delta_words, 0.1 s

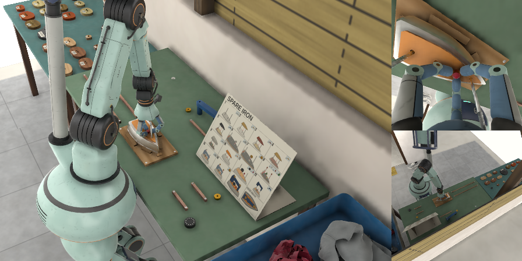R -193 1187 1445, 0 100 0, 51 0 -86, 18, tips 0 -17 131, 14 8 132, -15 8 132. Base. Camera 1246, 0 63 78, 100 0 0

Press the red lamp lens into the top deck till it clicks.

R right 0 open 1t500500500i500500500m500500500 B500500500
